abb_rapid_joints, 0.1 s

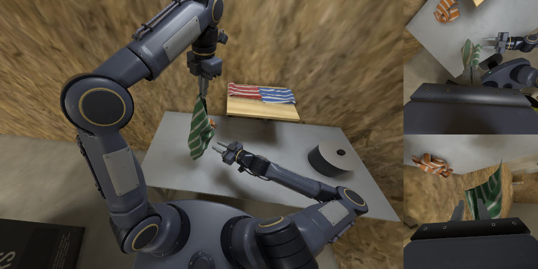R joints 61 87 72 132 38 -26 -142, 440 -14 204, 53 79 -29, -83 56 0, 30. L joints -31 31 4 54 -19 106 171, 468 63 502, 0 1 -100, -64 -77 -1, 3. Torso joints 584. Base. Head 8 52. Camera 47 9 790, 61 9 -79, 14 -99 0
T_ROB_R: MoveAbsJ [61.4,87.0,72.3,131.7,38.1,-25.9,-142.2], vmax, fine, tool0;
T_ROB_R: g_MoveTo 30.5;
T_ROB_L: MoveAbsJ [-31.2,30.8,3.6,53.7,-19.5,106.4,171.0], vmax, fine, tool0;
T_ROB_L: g_MoveTo 2.5;
Set_torso [583.5];
Set_base [0.0,0.0,0.0];
Set_head [8.0,52.0];

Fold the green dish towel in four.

T_ROB_R: MoveAbsJ [58.0,90.1,71.8,129.1,35.8,-27.8,-141.7], vmax, fine, tool0;
T_ROB_L: MoveAbsJ [-31.2,30.8,3.6,53.7,-19.4,106.5,171.0], vmax, fine, tool0;
T_ROB_L: g_MoveTo 0.2;
Set_base [0.0,0.1,0.0];
Set_head [7.9,51.9];
